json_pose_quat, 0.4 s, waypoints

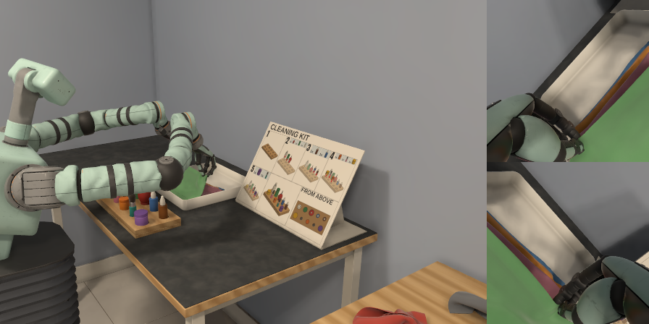R 672 -85 898, -12 -1 -99, 99 1 -12, 0, tips 9 40 102, 19 44 105, 4 53 104. L 671 112 898, -12 0 -99, -99 -1 12, 0, tips 15 -37 104, 18 -48 105, 3 -41 105. Base. Camera -104 -1441 1461, 54 78 -32, 82 -57 0
{"right": {"position": [0.672, -0.085, 0.898], "rotation": [0.041, -0.702, -0.710, 0.045], "gripper": 0.000, "thumb": [0.009, 0.040, 0.102], "index": [0.019, 0.044, 0.105], "middle": [0.004, 0.053, 0.104]}, "left": {"position": [0.671, 0.112, 0.898], "rotation": [0.043, 0.710, -0.702, -0.041], "gripper": 0.000, "thumb": [0.015, -0.037, 0.104], "index": [0.018, -0.048, 0.105], "middle": [0.003, -0.041, 0.105]}, "base": [0.000, 0.000, 0.000]}

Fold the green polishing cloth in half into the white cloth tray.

{"right": {"position": [0.679, -0.085, 0.891], "rotation": [0.045, -0.702, -0.710, 0.047], "thumb": [0.014, 0.047, 0.100], "index": [0.017, 0.034, 0.101], "middle": [0.004, 0.052, 0.104]}, "left": {"position": [0.679, 0.112, 0.891], "rotation": [0.045, 0.710, -0.702, -0.046], "gripper": 0.001, "thumb": [0.014, -0.047, 0.099], "index": [0.017, -0.041, 0.102], "middle": [0.004, -0.039, 0.103]}}
